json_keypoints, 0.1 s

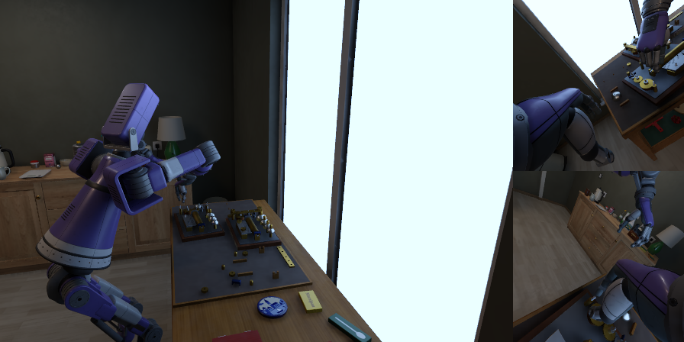R 453 170 137, 1 2 -100, 1 100 2, 12, tips 16 28 124, 15 66 126, 6 43 74, -10 40 66. L 471 429 204, 0 0 -100, -87 50 0, 70, tips 15 -4 124, 24 -89 125, 7 -89 125, -10 -40 66. Base. Camera -410 -1273 748, 68 68 -27, 71 -70 0
{"right": {"points": [451.6, 167.2, 256.9, 452.3, 154.1, 136.5, 452.8, 185.7, 137.3], "thumb": [15.6, 28.1, 124.2], "index": [15.3, 66.0, 125.6], "middle": [6.5, 43.4, 74.1], "ring": [-9.9, 40.5, 66.1]}, "left": {"points": [471.2, 428.4, 324.0, 432.4, 451.1, 204.1, 510.0, 406.3, 204.0], "thumb": [14.9, -4.2, 124.1], "index": [23.8, -88.9, 125.4], "middle": [6.8, -88.8, 125.2], "ring": [-10.0, -40.4, 66.0]}, "base": [0.0, 0.0, 0.000]}

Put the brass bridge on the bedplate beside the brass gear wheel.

{"right": {"points": [451.5, 167.1, 256.9, 452.1, 141.6, 136.3, 452.9, 198.1, 137.6], "thumb": [14.5, 5.9, 125.8], "index": [14.3, 89.8, 126.7], "middle": [6.4, 43.3, 74.1], "ring": [-9.8, 40.3, 65.4]}, "left": {"points": [471.1, 428.4, 324.0, 432.1, 451.2, 204.1, 510.0, 406.3, 204.0], "thumb": [14.9, -3.8, 124.1], "index": [23.8, -89.1, 125.3], "middle": [6.8, -88.9, 125.2], "ring": [-10.0, -40.1, 65.3]}, "base": [0.1, 0.2, 0.000]}
